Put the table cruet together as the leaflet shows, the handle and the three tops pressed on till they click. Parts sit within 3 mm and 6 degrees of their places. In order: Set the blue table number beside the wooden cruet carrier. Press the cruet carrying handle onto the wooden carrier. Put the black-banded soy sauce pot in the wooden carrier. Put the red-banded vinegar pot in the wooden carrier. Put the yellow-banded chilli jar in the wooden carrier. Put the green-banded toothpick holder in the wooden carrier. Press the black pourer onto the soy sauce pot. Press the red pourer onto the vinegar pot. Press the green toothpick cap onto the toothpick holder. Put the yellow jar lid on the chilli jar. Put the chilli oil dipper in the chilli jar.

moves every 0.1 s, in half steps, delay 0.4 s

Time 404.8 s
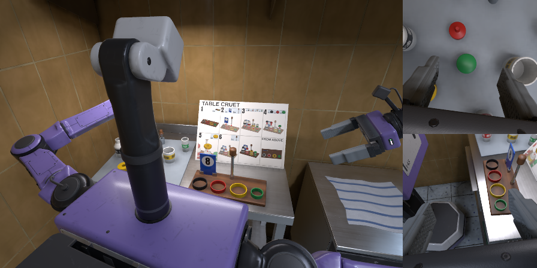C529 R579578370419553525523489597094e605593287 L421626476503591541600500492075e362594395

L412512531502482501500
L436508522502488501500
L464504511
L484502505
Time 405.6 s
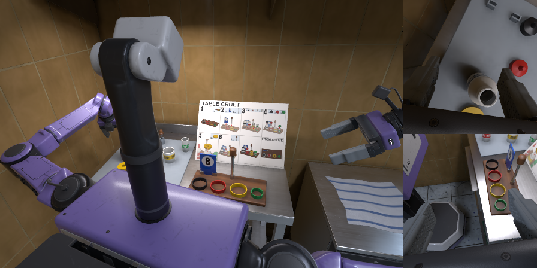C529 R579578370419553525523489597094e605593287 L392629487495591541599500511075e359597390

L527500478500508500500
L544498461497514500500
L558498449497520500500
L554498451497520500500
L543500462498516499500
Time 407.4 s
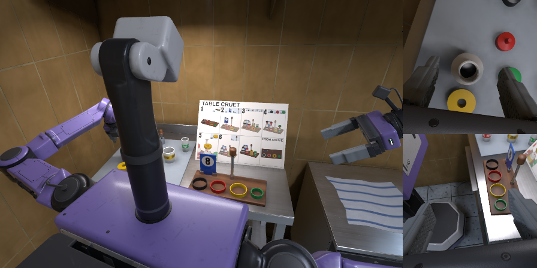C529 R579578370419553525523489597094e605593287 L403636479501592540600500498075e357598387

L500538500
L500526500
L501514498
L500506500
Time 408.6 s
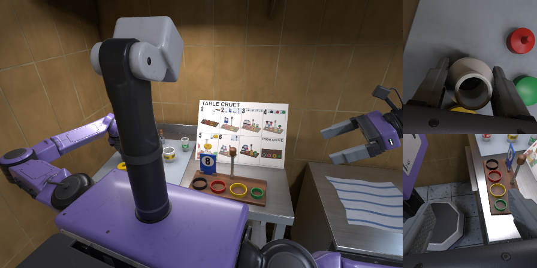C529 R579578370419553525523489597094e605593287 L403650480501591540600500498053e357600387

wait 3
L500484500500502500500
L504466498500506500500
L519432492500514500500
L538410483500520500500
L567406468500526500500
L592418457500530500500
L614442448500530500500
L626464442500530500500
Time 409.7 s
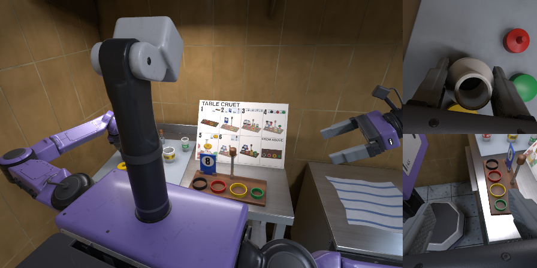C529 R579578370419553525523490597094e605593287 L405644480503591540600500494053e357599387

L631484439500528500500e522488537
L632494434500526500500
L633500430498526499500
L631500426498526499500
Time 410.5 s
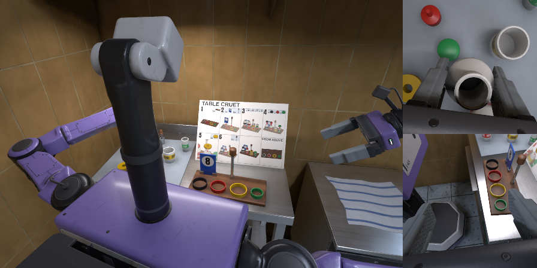C529 R579578370419553525523490597094e605593287 L440631463514591538594500465053e364594397

L617500408498524499500e562482551
L614502405498526499500
L613506403498526499500
L609512405501526498500
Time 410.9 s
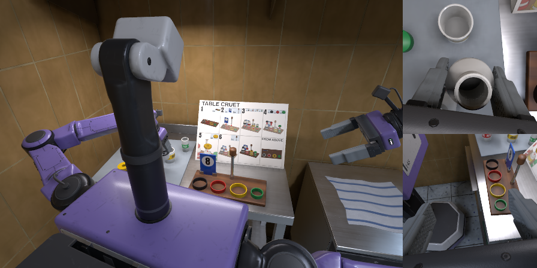C529 R579578370419553525523489597094e605593287 L460631450519592536588501452053e372590405

L599522412501526498500
L584532425500526497500
L558536446498520499500
L534536468498514499500
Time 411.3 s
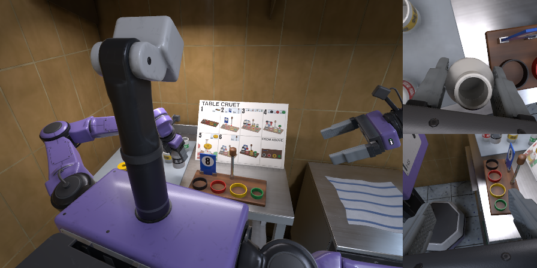C529 R579578370419553525523489597094e605593287 L478631435523592532580500440053e384587413

hold
L505514494
L501504498500502500500
hold
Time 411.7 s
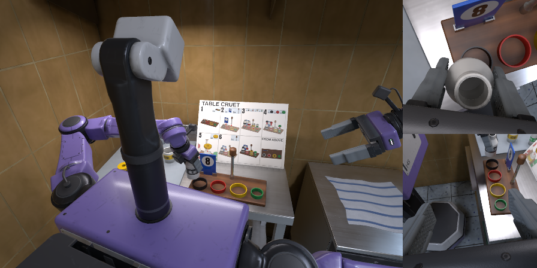C529 R579578370419553525523489597094e605593287 L491636424528592529572500431053e393587418

hold
hold
L508504509
L517510518
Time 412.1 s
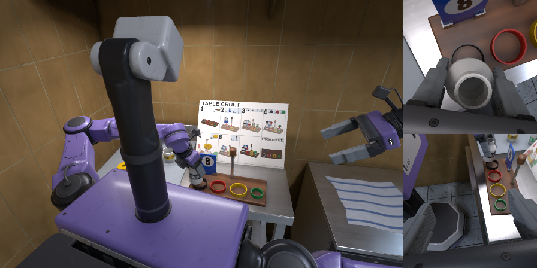C529 R579578370419553525523489597094e605593287 L492639423529592528570500429053e393588418

L522518521
L520524520
L513524512
L505522506
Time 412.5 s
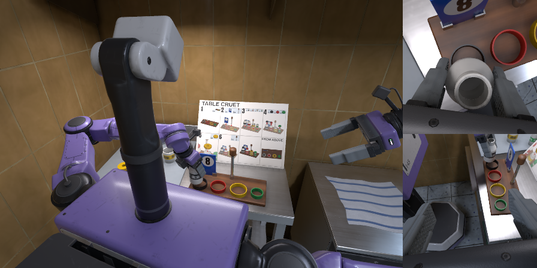C529 R579578370419553525523489597094e605593287 L493639424529592528570500429053e394588419

L502518501
L500516500
L498518499
L498520499
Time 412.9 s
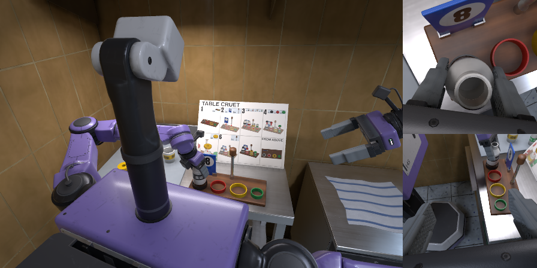C529 R579578370419553525523489597094e605593287 L496643426528592528570500429053e397589420

L498522499
L500520500
hold
L500506500
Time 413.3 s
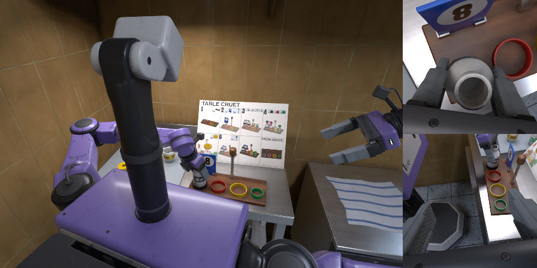C529 R579578370419553525523489597094e605593287 L496646426529592528570500429053e397591420

hold
hold
L500504500500500500512
hold
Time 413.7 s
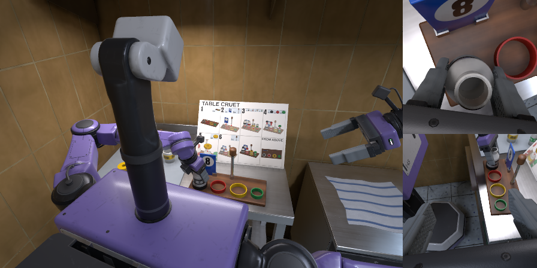C529 R579578370419553525523489597094e605593287 L496648426529591528570500429053e397592420

hold
hold
L500496500
L500484500
L500466500
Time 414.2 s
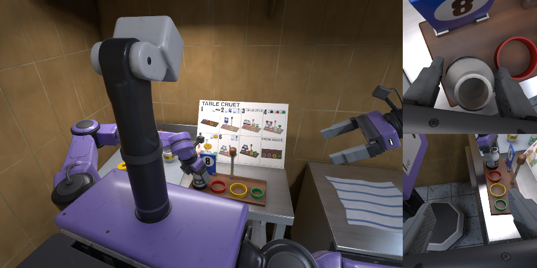C529 R579578370419553525523489597094e605593287 L496649426529591528570500429065e397592420

L500436500500498500500e498476496
L497408500500496500500e498466493
L488388503499492502500e493458490
L471382506499488502500
L436408515498486503500
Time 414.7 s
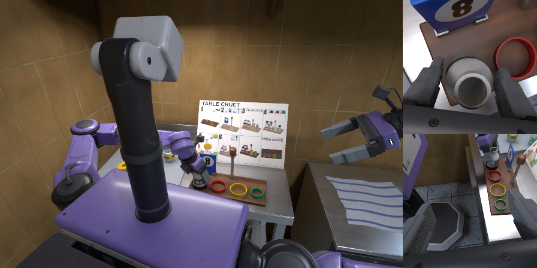C529 R579578370419553525523489597094e605593287 L496646426529591528570500429065e397590420

L403442522498486503511
L378478529496486502500
L366502532497486500500
L362514534499486502500
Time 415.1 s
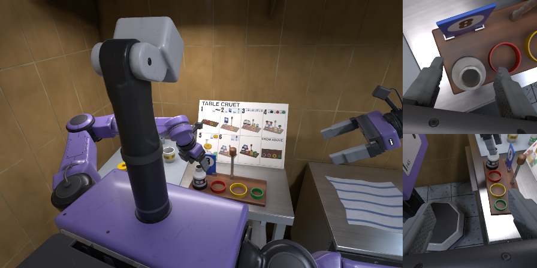C529 R579578370419553525523489597094e605593287 L494629427527592529573500432065e394584417

L360520533499488502500
L360520533498488503500
L363520532498488503500
L373520529498488503500
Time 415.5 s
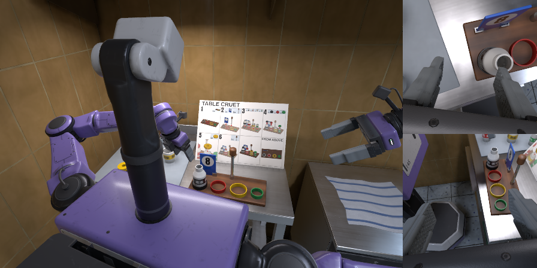C529 R579578370419553525523489597094e605593287 L475625432525592530578499438070e376587408

L388518526499490502500
L416514519499492502500
L440510513500494503500
L467506508
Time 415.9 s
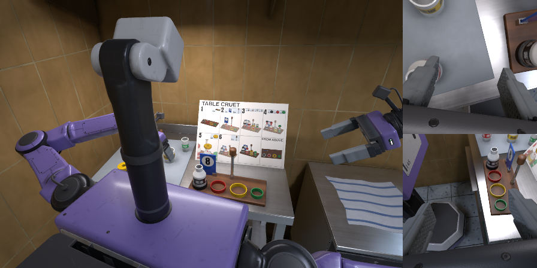C529 R579578370419553525523489597094e605593287 L454627437522593531582499443076e361594394

hold
hold
hold
hold
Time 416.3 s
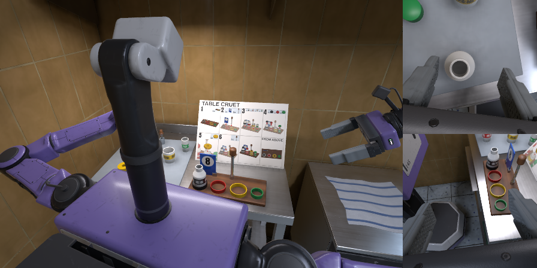C529 R579578370419553525523489597094e605593287 L440629440520593531585499447076e356598385

L500512503
L504528508
L506550512
L506568515
L506576512
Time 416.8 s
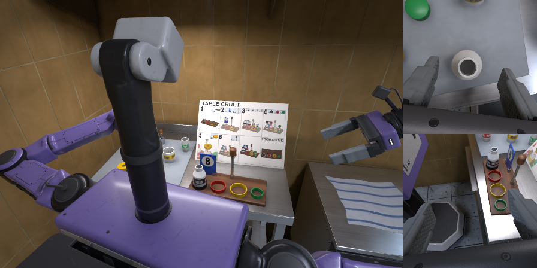C529 R579578370419553525523489597094e605593287 L439630440519593532585500447076e356599385

L504576508
L500566503
L500554500
L500538500
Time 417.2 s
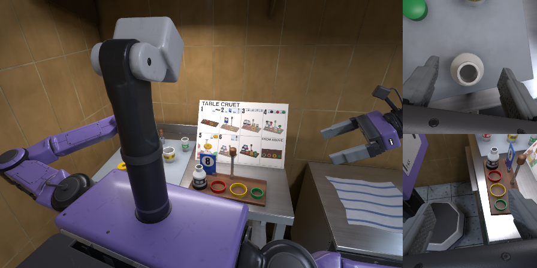C529 R579578370419553525523489597094e605593287 L440636442519593531585500447076e356599386

L500526500
L500514500
hold
hold
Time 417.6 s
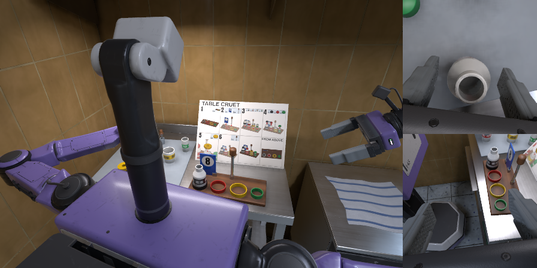C529 R579578370419553525523489597094e605593287 L440648443519593531585500447076e356600385

L500500500500500500460
L500500500500500500460
L500500500500500500460
L500500500500498500490
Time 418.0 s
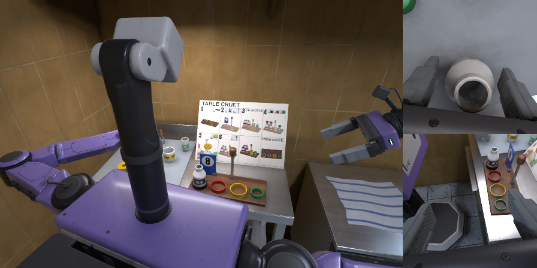C529 R579578370419553525523489597094e605593287 L440650443519593532585500447076e356601385

L500500500500500500490
L500500500500500500490
hold
hold
hold
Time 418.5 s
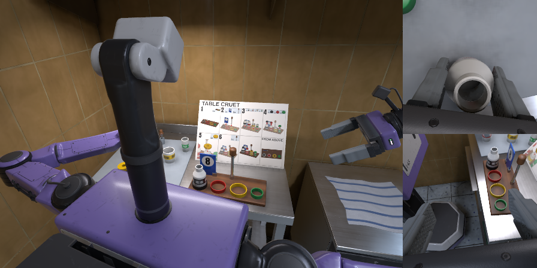C529 R579578370419553525523489597094e605593287 L440650443519593532585500447053e356601385

hold
L500484500
L500462500500502500500
L501424498500506500500
L508394496500510500500
L531380488500514500500
L558384479500516500500
L592410467500516500500
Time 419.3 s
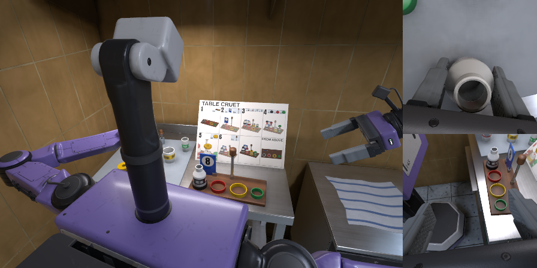C529 R579578370419553525523490597094e605593287 L440647443519593531585500447053e356600385

L618438459500516500500e568452586
L636462452500514500500e583450593
L641474449498514499500
L644476448498516499500
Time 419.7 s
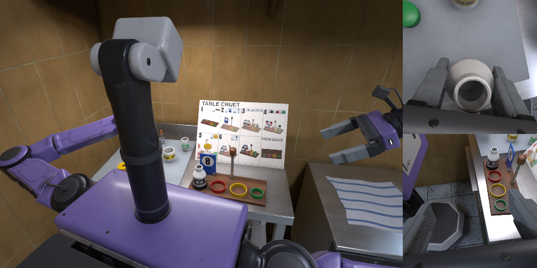C529 R579578370419553525523489597094e605593287 L445630441522593530581500441053e360595392

L644476448501516498500
L644478448501516498500
L644478448501514498500
L644480448500514497500
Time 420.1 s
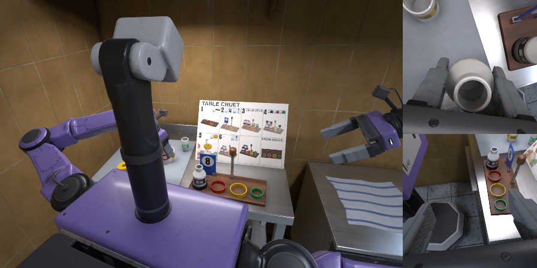C529 R579578370419553525523489597094e605593287 L466623434523593528576501435053e374586406

L640488450500514497500e636476539
L624522455500516497500
L600562463501518498500
L565592477501516498500
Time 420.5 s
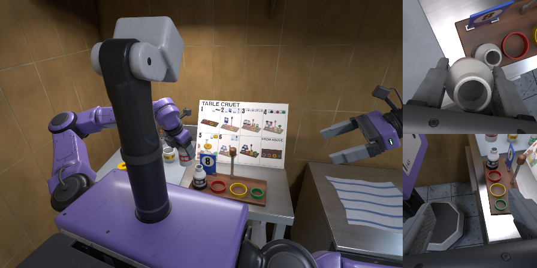C529 R579578370419553525523489597094e605593287 L489619426525593526570501429053e395579416

L534604488501514498500
L512590494500510497500
L502566497500508497500
L500538500
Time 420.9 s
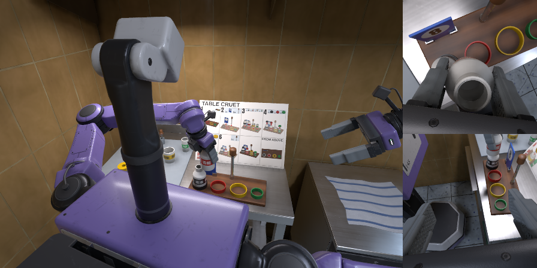C529 R579578370419553525523489597094e605593287 L507622419527593524565501424053e409578420

L500518500500502500500
hold
hold
hold
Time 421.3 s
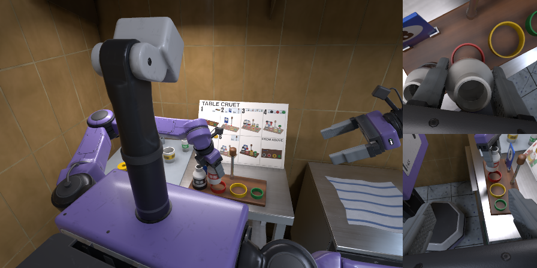C529 R579578370419553525523489597094e605593287 L511637418530593522560500420053e412585423

L498500499
L500500500
L510506507
L518512516
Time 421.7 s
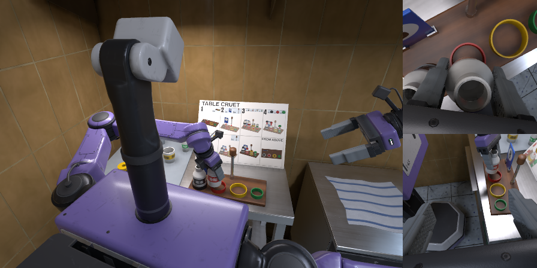C529 R579578370419553525523489597094e605593287 L511639418530593522559500419053e412586423

L522520517
L521524516
L513524510
L506520505
L502518501
L500516500
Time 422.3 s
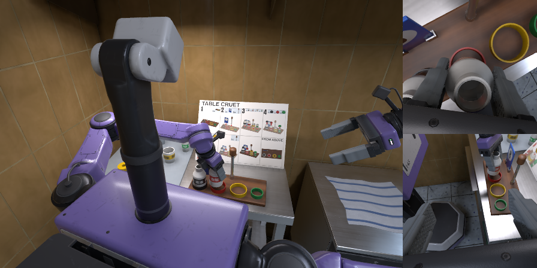C529 R579578370419553525523489597094e605593287 L514641420529593522559500419053e415587423

L500518500
L500520500
L500520500
L498518499
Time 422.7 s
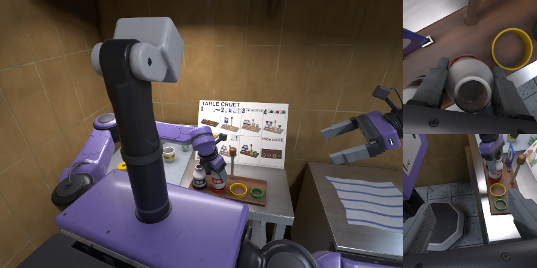C529 R579578370419553525523489597094e605593287 L515644421530593522559500419053e416589424

L498512499
hold
hold
hold
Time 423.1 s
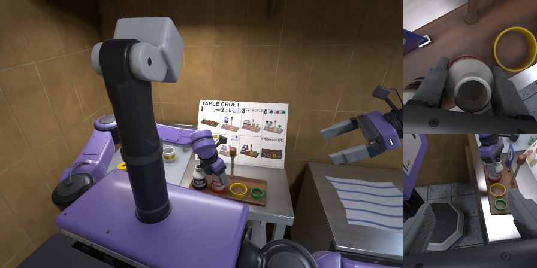C529 R579578370419553525523489597094e605593287 L515647421530593522559500419053e416590424

hold
L500502500500500500512
hold
hold
hold
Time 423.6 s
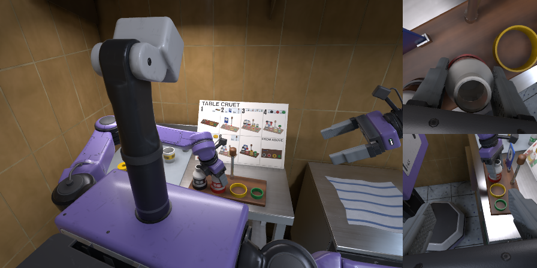C529 R579578370419553525523489597094e605593287 L515648421530593522559500419053e416590424

L500498500
L499486502
L499466502
L499434502500498500500
L499406502500494500500
L490384510501486498500
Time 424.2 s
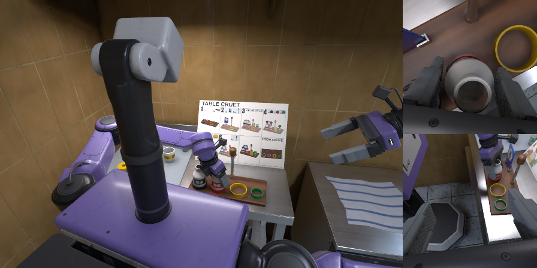C529 R579578370419553525523489597094e605593287 L515649421530593522559500419065e416590424

L474382521501482498500
L449408544501478498500
L422444567501478498515e428488486
L403478585503478500500e411508485
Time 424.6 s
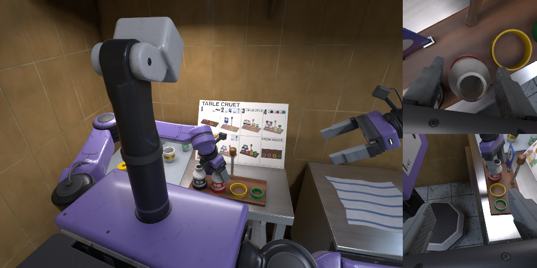C529 R579578370419553525523489597094e605593287 L515638421529593523560500420065e416584423

L393500592503478500500
L392512594502480501500
L392516594500480500500
L392516594500480500500
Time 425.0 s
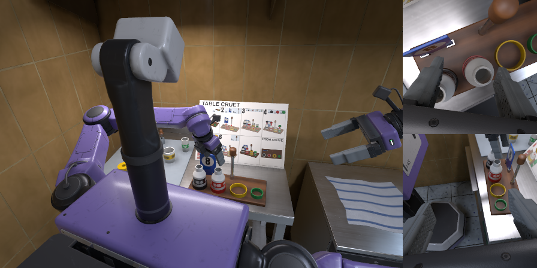C529 R579578369419553525523489597094e605593287 L508625426528592526568500427076e410580421

L391516595501480498500
L389518594503480500500
L389518594503480500500
L392518594503480500500
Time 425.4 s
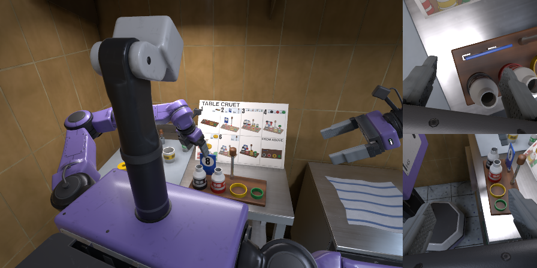C529 R579578370419553525523489597094e605593287 L492626441525592530576500435080e395583418

L394522591503480500500
L407534580501480498500
L423546565501480498500
L450548543501484498500
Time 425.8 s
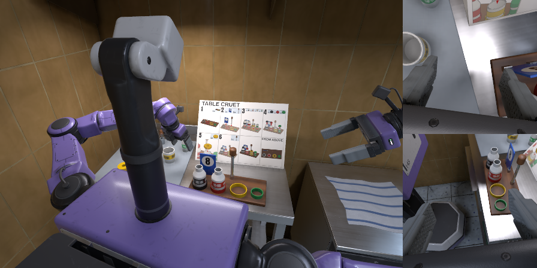C529 R579578370419553525523489597094e605593287 L472629458522591534583500445080e380588411

L472542524
L488528509502494501500
hold
hold
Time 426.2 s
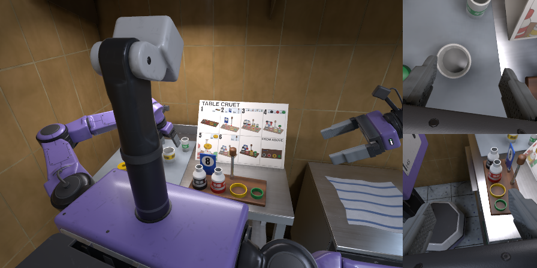C529 R579578370419553525523489597094e605593287 L458634471519591536589499454080e375591408

hold
hold
L504510505
L506522509
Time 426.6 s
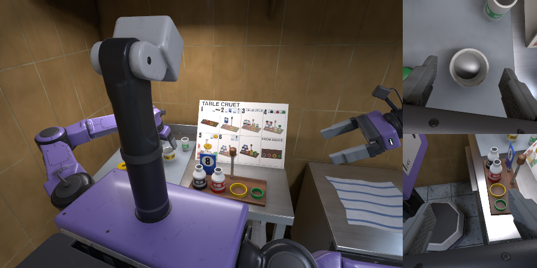C529 R579578370419553525523489597094e605593287 L456638473518591538590500457080e374592408

L508542513e510518510
L509554514
L507554510
L505546506
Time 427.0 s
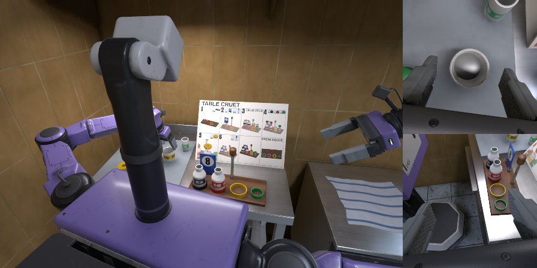C529 R579578370419553525523489597094e605593287 L456639473518591538590500457080e375592408

L502534501
L500522500
hold
hold
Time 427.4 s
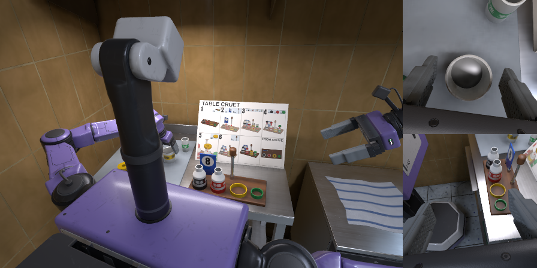C529 R579578370419553525523490597094e605593287 L457648475518591538590500457080e376595410

L500502500
L500500500500500500460
L500500500500500500460
L500500500500500500460
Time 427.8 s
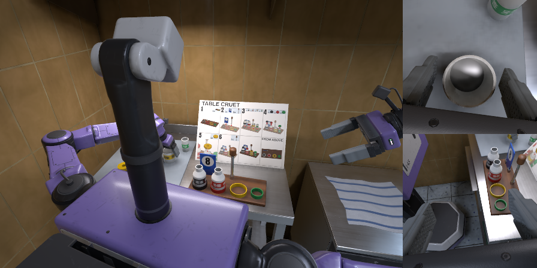C529 R579578370419553525523489597094e605593287 L457651475518591538590500457080e377596410

L500500500500500500490
L500500500500500500490
L500500500500500500490
hold
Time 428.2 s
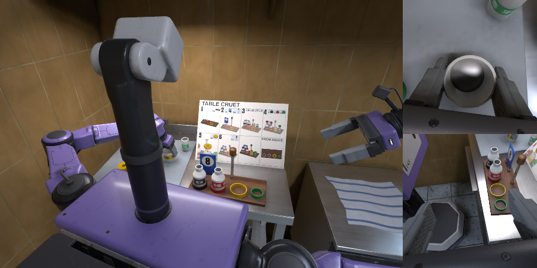C529 R579578370419553525523489597094e605593287 L457651475518591538590500457057e377596410

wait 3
L500484500500502500500
L500462500500504500500
L501426498500506500500
L504394495500510500500
L515372486500514500500
L529366474500516500500
L552378454500518500500
L573396437500518500500
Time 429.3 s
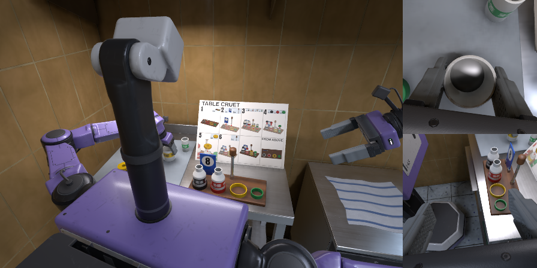C529 R579578370419553525523490597094e605593287 L457644475519591537589500455057e376593409

L592426421500518500500
L603452413500518500500e551474526
L609476405500516500500
L613490403500516500500
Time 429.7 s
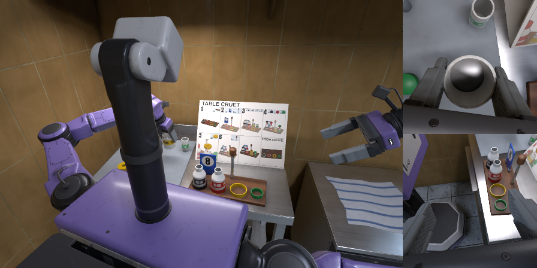C529 R579578370419553525523489597094e605593287 L461626472521591536586500449057e378588409

L613498400498516499500
L613500400498514499500
L613500400498514499500
L613500400500514500500
